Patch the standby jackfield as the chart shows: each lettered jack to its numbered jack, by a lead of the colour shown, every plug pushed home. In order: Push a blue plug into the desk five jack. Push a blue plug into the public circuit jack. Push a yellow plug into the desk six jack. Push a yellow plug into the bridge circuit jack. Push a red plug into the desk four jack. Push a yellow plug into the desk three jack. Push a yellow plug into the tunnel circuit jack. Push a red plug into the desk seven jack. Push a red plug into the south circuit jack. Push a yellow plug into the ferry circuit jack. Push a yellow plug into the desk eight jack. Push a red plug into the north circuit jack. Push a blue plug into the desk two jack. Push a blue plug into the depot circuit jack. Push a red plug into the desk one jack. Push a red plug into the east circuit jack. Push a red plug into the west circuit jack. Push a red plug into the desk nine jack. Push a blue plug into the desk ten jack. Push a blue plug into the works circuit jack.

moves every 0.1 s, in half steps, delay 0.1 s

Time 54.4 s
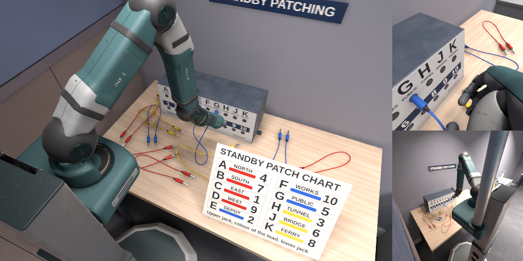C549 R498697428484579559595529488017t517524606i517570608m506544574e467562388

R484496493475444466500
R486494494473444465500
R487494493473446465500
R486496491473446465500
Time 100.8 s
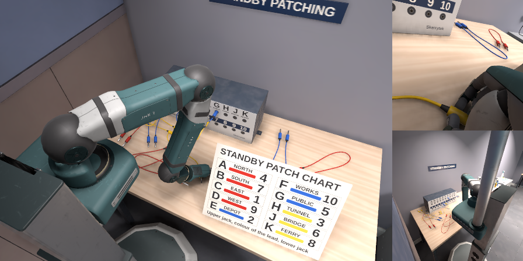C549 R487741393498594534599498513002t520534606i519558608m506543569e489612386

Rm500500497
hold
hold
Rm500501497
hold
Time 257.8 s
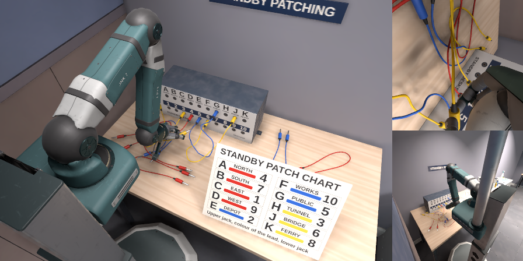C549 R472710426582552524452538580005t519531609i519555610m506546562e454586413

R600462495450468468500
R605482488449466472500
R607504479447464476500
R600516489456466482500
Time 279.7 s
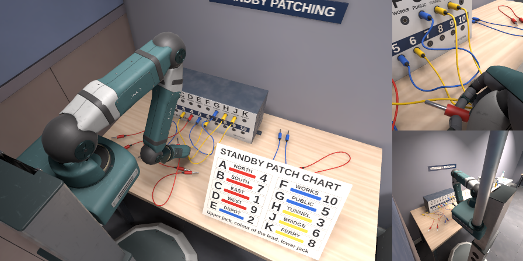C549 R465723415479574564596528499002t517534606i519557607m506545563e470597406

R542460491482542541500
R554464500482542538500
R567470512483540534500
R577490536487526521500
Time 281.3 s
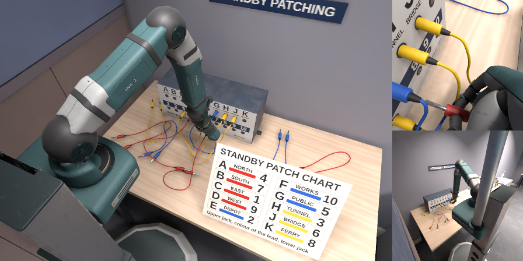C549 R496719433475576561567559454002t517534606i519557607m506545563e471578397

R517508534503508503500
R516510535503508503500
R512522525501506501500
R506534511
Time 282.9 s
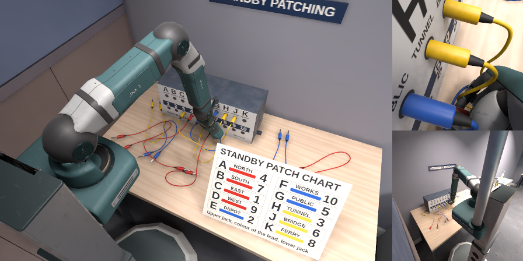C549 R501729444478574564562561451002t517534606i519557607m506545563e472590402

R501498501t503519489i504482489
R503498500t503515492i503486492
R504496501t502513493i502488493
R504496501t502511495i502489494
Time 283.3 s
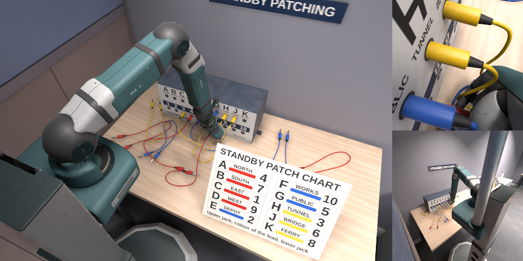C549 R501729444478574564562561451002t517534606i519557608m506545563e472590402

Rt502510495i501490494
Ri497491495
Rt502508496
hold
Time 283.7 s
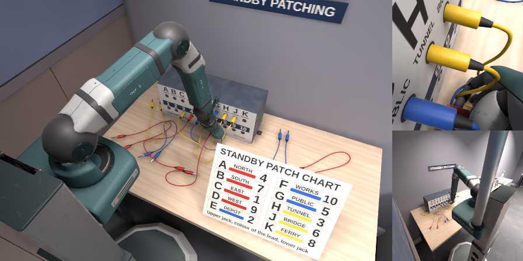C549 R501728444478574564562561451002t517534606i520558608m506545563e473590401

Rt502508497i500491496
hold
Rt502510495i501490494
Rt503517491i503483489m500500501
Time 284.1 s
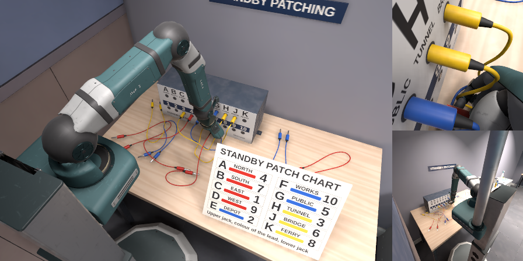C549 R501728444478574564562561451003t517534606i519558609m506545563e473590401

Rt504523486i504479484
R503498506501500499500
R504498510503502497500
R506500511504502499500m500500499
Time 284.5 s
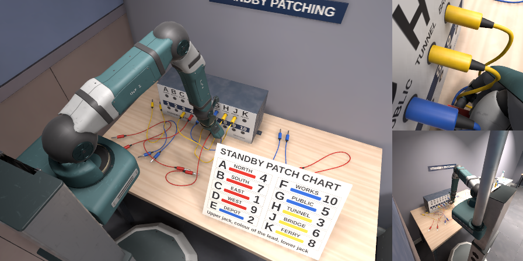C549 R502728444479573565562561451002t516535606i519557608m506545564e472590402

R506500511504502496500
R507498510506500494500
R509498511506500494500
R506498511504502496500
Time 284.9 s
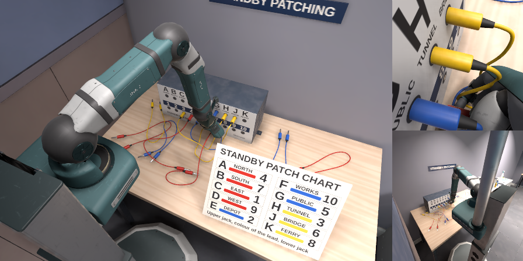C549 R502728446482571568564561453001t515535606i519557608m506545563e472591402

R504498510506502497500
R506498508504502496500
R507498510504500496500
R509498511506500494500
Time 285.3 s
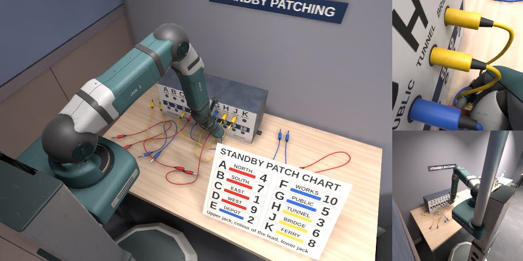C549 R503728447485569571564561454001t515535606i519557608m506545563e472591402

R507498513506502494500
R509498514507502496500
R510498515506500494500
R511498520506500494500
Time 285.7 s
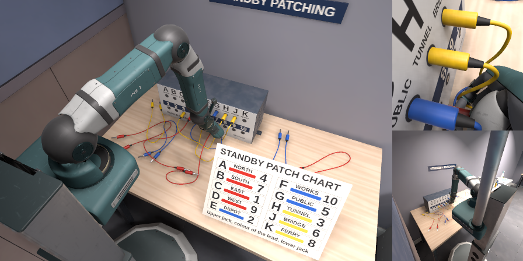C549 R503728447488567574565561456001t515535606i519557608m506545563e472592402

R514498525507502496500
R516498527507502496500
R514496525506500494500
hold
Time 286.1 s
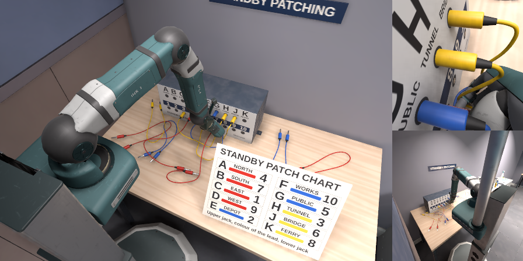C549 R504728450490564576566562457001t515535606i518557608m506545562e472594403

R511496520
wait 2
R509496514501500499500t505519488i504481487m500500501
R506496508t504510495i502490494m500499505
R503498503t503500500i500501499m500499509
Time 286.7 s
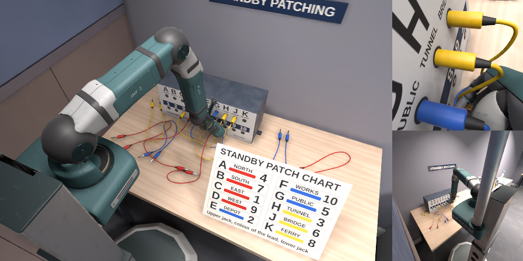C549 R505728450491563577566562458001t514535606i518558608m506545562e472594403

R500498497t503495501i499506500m500499508
R494500489501498496500t503495501m500500507
R489502477503496491500t503495501i500505500m500500505
R484504470504494490500t502496501i500503500m500500505
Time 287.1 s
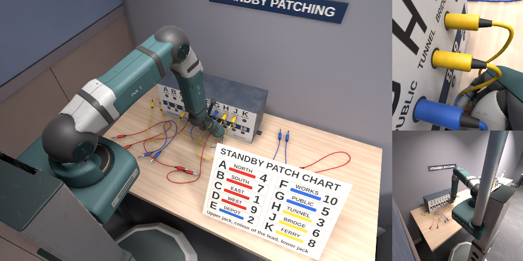C549 R504728449491562578568561459006t517532606i518562608m506544569e472593403

R484504470504496490500t501498500m500501506
R490504482503498494500t499501500m500500504
Rt499501499i500499500
hold
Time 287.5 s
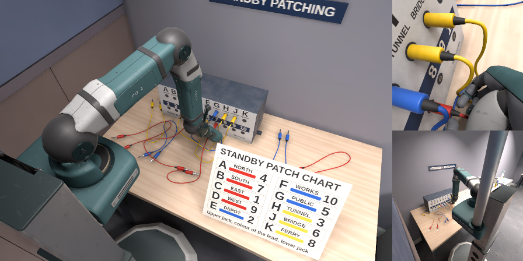C549 R502728444493561579573557462011t519529607i518565608m506544575e473594402

hold
Rt500501500i500499500m499500500
hold
R501492493500502500500t499496500i499503500
R504478479500504500500m500500499
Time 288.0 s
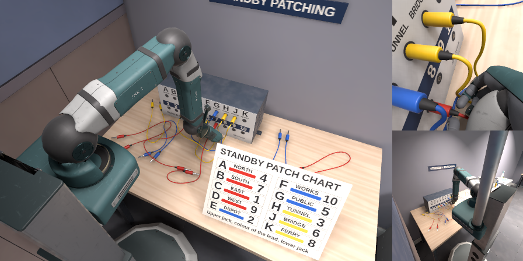C549 R501728443493561579573558462009t518530606i518564608m506543576e473594402

R503466460500506500500
R495460442500508500500t500499500
R485460435496502496500m500500499
R478464437489488492500
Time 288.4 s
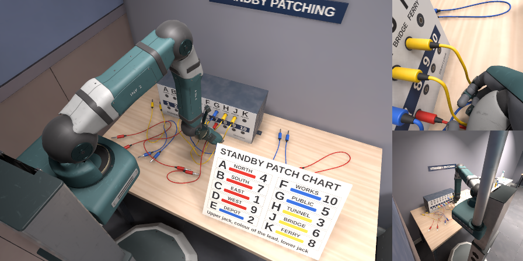C549 R501721433497561579571557459014t517526606i517567608m506543575e475587398

R478474448483474486500
R481482465480466483500
R486488477477460483500
R487490482477458483500
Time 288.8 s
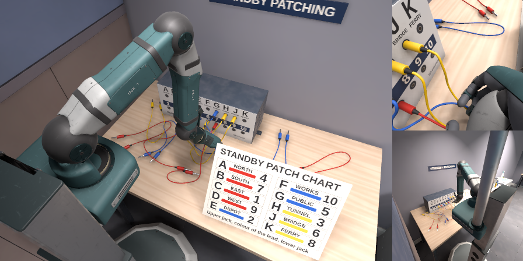C549 R497716423489571569584544468014t517527606i517567608m506543574e476580393

R484488482477458483500
R484488482477458483500
R486488480477458483500
R486490480479458485500
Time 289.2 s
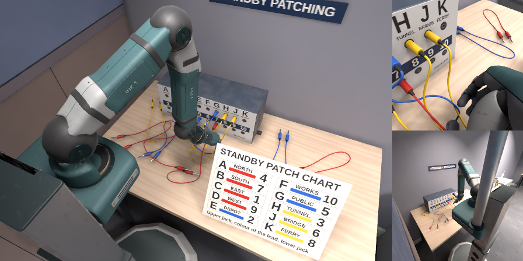C549 R493714418480584550595529491014t517527606i517567608m506543574e475575391

R484490482477458486500
R484490482477458486500
R487488485480460486500
R489492486484468487500
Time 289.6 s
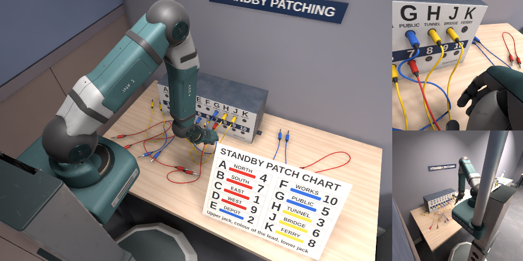C549 R490712413477593529597518517014t517527606i517567608m506543574e474571389

R493494493490478493500
hold
hold
R499502499500500500500
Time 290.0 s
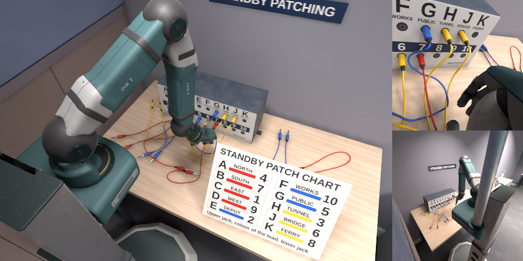C549 R489711411479596520595515529014t517527606i517567608m506543574e473569388

hold
R500500500
R497504497499496499500t500499500i500501500
R491512489496488493500
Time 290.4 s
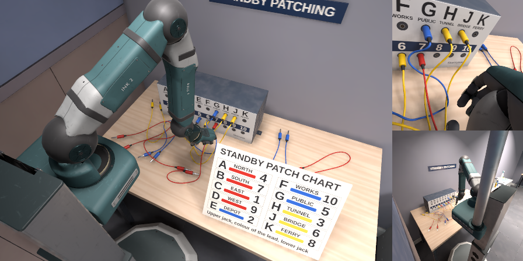C549 R489711411479596519594515529014t517527606i517567608m506543574e473569388

R483526475491476486500
R474538463489464477500
R470546456484456473500
R467550454481454470500
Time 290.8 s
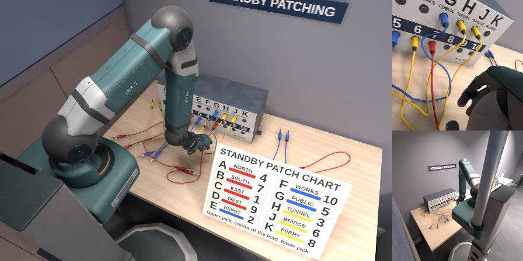C549 R485718405488599509588506547015t517526606i517568608m506543574e476575390

R467550454480454469500
R467550454480456469500
R470542459484464473500
R479532470489474480500
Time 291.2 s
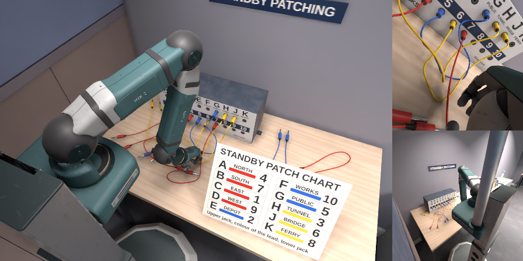C549 R479728394510599494568498573015t517526606i517568608m506543574e481591393

R487520482491484489500
R496508493496492496500
R499500499499498499500
hold
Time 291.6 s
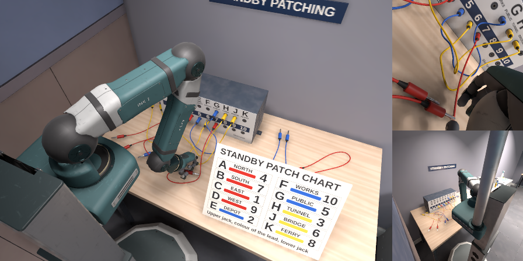C549 R477732391519598490560497580015t517526606i517568608m506543574e482600394

R500500500
R501502501499496496500t500501500i500498499
R503506503496488490500t501505499i501495498m500500498
R501508504493478484500t500502499i500498499m501500500
R501512507489470477500t500505498i501495498m500500498
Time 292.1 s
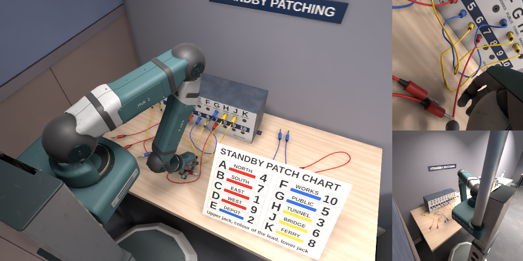C549 R477732391522597490556496583013t517527606i517567607m506543574e482601394

R503514508488466472500t500499500i500499500m500500501
R503516508487466470500t500502500i500497500m500500498
R501520507488472475500t500498502i499503502m500500502
R500526506493480482500
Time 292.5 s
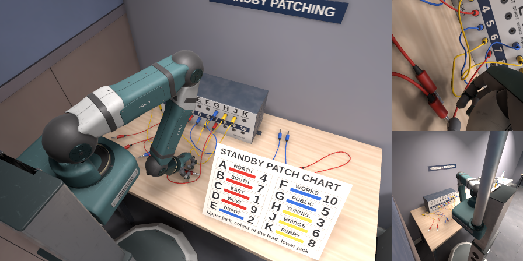C549 R479735393543590489534495594009t518529605i518564606m506543573e481609397

R500530503496488490500t500498501
R499530501i500501500
R500522500
R500510500500500500500
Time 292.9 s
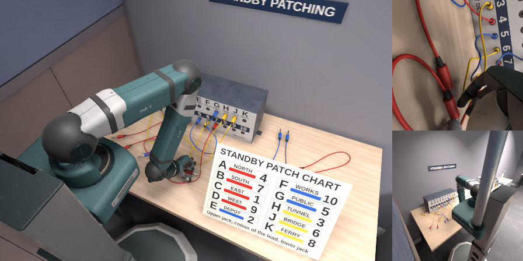C549 R479740393552585490524497597012t517528607i517566608m506543575e480617398

hold
Rt501499501
hold
Rt501504501i501495500
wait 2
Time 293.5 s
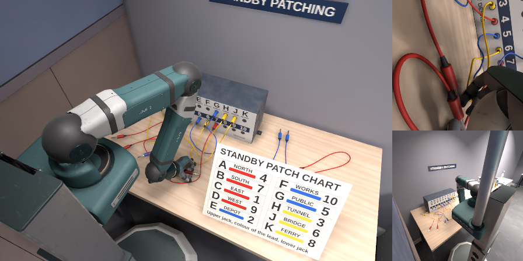C549 R479741393552585490524497597010t516529606i518565607m506543575e480618398

Ri500495500
Rt501502500
Rt501498500i500496500
Rt501496500i500496500
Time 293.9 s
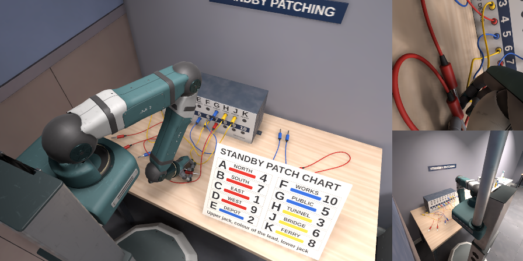C549 R479741393552585490524496597005t516532606i518561607m506543575e480618398

Ri500496501
Ri501496501
Ri501496501
Ri500495501
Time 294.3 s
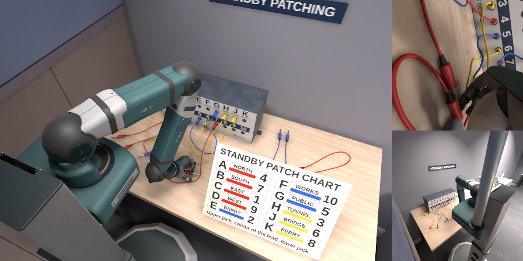C549 R479741394552585490524496597007t517529606i519558607m506543575e480618398

hold
Rt500501500i500499500m500500499
Rt501505499i501498498m500500498
Rt501506498i501496497m500500497
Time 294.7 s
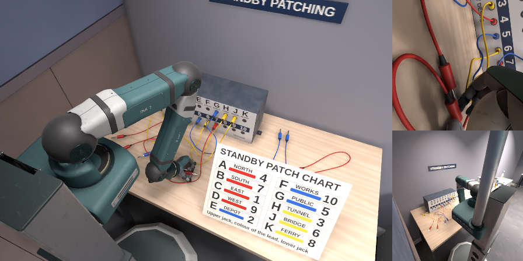C549 R479741394552585490524496597006t517529606i519556608m506543574e480618398

Rm500500497
Rm500500497
Rm500500497
Rm500500497
hold
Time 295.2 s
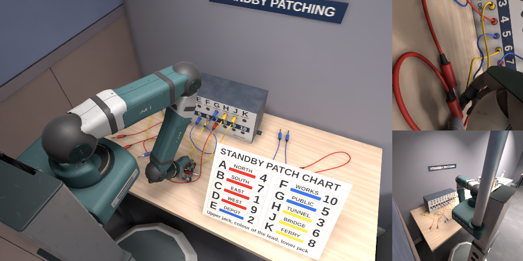C549 R479741393552585490524496597003t517532605i519557607m506543570e480618398

Ri501494498m500500497
R496502493t501503499m500500497
R490496482500502500500m500500497
R484496473m500500497
R483502472500504500500t499502498m500501498
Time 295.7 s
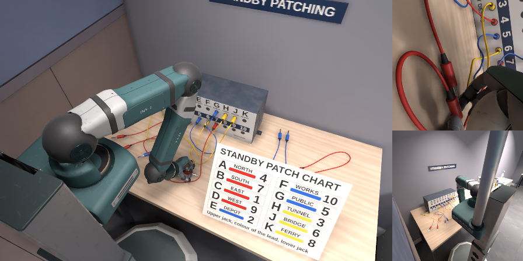C549 R478741392552585490525497597003t518533606i519558608m506543566e480618398

R487506479t499500499i501495498
R494506489t500501499m500501500
Ri501494498m500500501
R500504497t500502499
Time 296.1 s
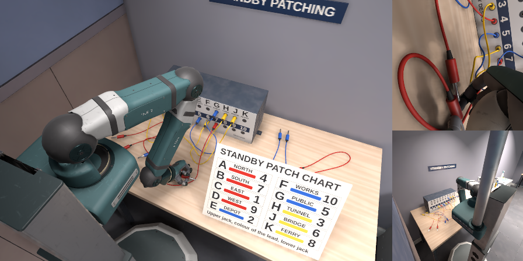C549 R476741388552585489526496596004t518533606i519558608m506544564e481621397

Rt500503499i501493498
Rt500502499i501494498
R501502499t500499500i500499499m500500504
R501500499t500497500i500504499m500499507
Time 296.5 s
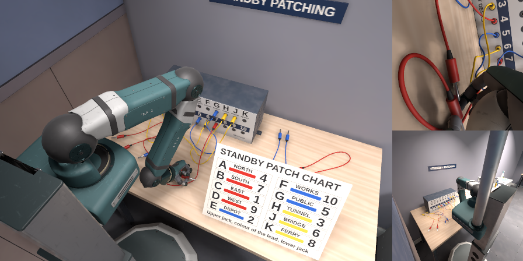C549 R475741388552585489527496596003t518533606i518558608m506544565e481621397

Ri499506499m500499508
R497498500500498500500t500497501i499506500m500498504
R492498503500496500500m500500502
R486500506500494500500i500501500m500501502
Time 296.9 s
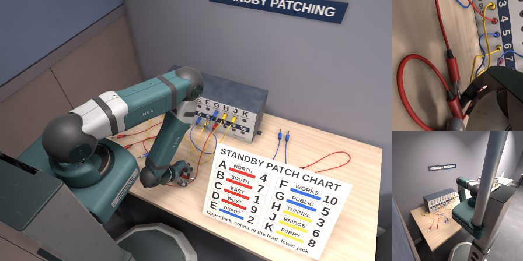C549 R475741388552585489526497596008t518530606i518563607m506543572e481621397

R484502504500494500500
R487504504t500500499
R493506501
Rt501501500
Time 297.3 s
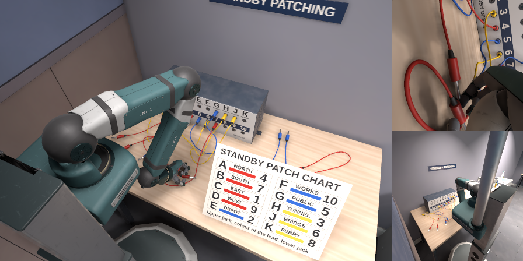C549 R472741389552585491523497597010t517529606i518565607m506544574e479622399

R500504500500500500500
hold
Ri500499501
Rt502500501
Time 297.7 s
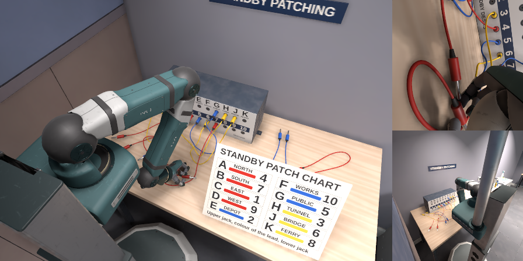C549 R472741389552585491523497597009t516530606i518565607m506544574e478622399

hold
Rt501505500i500495500
hold
hold
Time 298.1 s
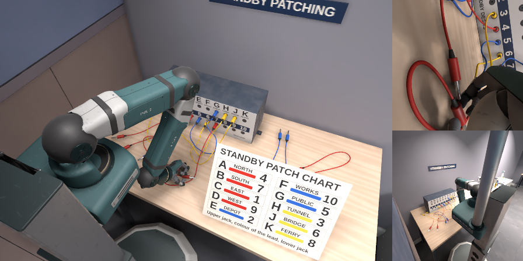C549 R472741389552585491523497597007t517531606i518563608m506544574e478622399

Ri501495500
Rt501498500i500499500
Rt501501499i500496499m500500498
Rt501505497i501494497m500500497
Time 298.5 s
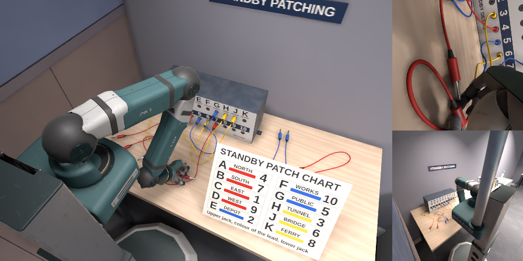C549 R472741389552585491523496597004t517533606i518560608m506544574e478622399

Ri501493497
Rt501506498m500500497
Rm500500497
Rm500500497
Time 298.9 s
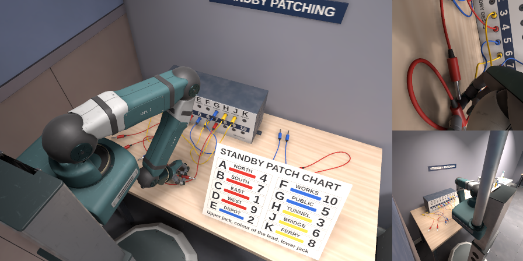C549 R472741389552585491523496597003t517534605i518560607m507544570e478622399

Ri501493498m500500497
Rm500500497
Rt502511495i502488495m500500497
Rt503518490i504482489m500500497
R500492500t503521488i504480487m500501498
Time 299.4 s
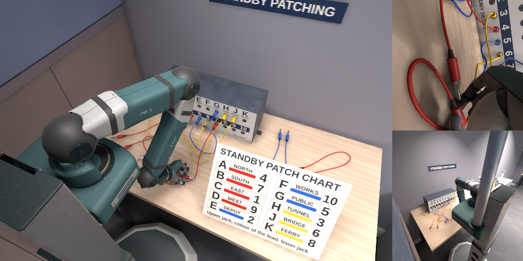C549 R472741389552585491523496597003t517534606i518559607m507544566e478622399

R500472500m500501498
R499450507496494499500t503520488i504481488m500501498
R496436518491486497500t502516491i503484490m500501498
R489434537483472497500t502512494i502488493m500501498
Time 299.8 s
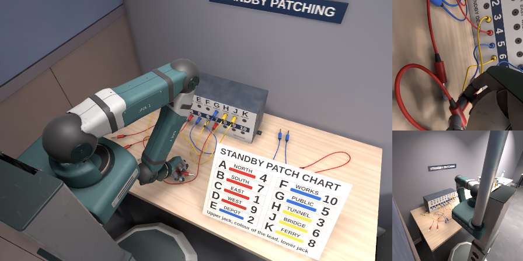C549 R472734390553584491519498598003t517535606i519559608m507545563e478616400

R485442558473458496500t501509495i502490494
R479452572469450495500
R474456578469448495500t501512494i501488493
R468458584472446495500t502514493i502486492m500499501
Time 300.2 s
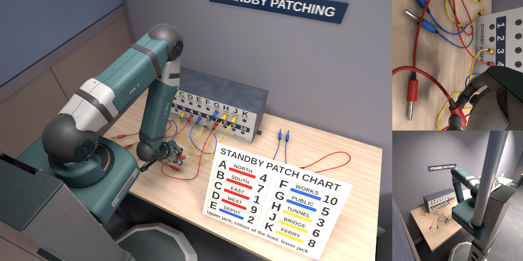C549 R469722403558581493488517598003t518534606i519559608m507546562e468594407

R460462589472444495500t502516491i502484490
R454466595473444493500t503518489i504482488
R451466598475446495500t503520487i505481487
R450466599475448495500t503521487i504480486
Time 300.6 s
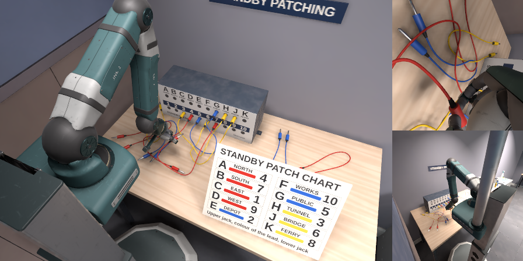C549 R461714422564577502452538579002t518535606i519559608m507545563e450574410

R448466601475448495500
R453470599476452493500
R461476596480458494500
R478488588484468496500
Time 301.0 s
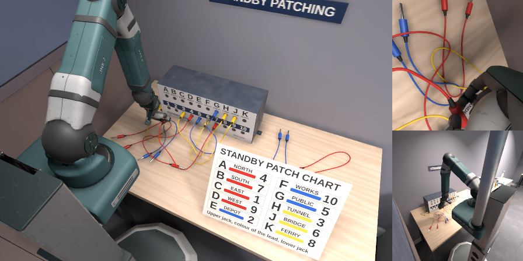C549 R452707444565575512431553549002t518535606i518558608m507545563e436565409

R499500578490482496500
R513508564496492499500
R519510552499498499500
R514508534
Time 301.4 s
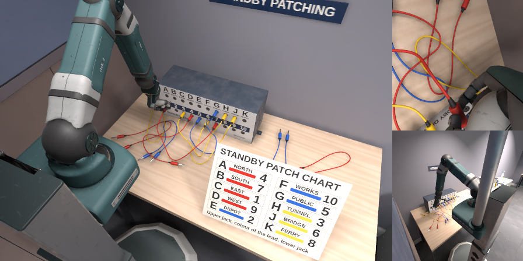C549 R452707459565574516426557536002t518535605i518558608m507545563e433567412

R507504516t502519489i504481488
Rt502517490i504483489
Rt501513493i503486492m500501499
Rt501509496i502490495
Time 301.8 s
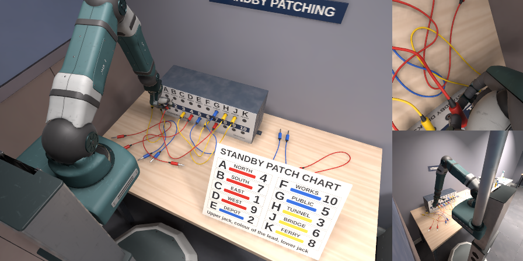C549 R454708462565574516427557536002t518535606i518558608m507545563e433570413

hold
R500500503497500500500i502490494
R501500504493502501500
R503500506492502503500
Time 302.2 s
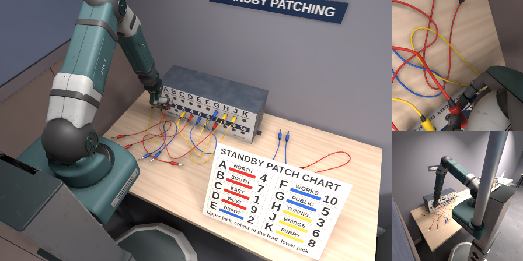C549 R454708463565574515426558536003t518535606i518558608m507546562e433570413

R504500507490502504500
R504500507489504503500
R504500507490504504500
R503500506493502501500
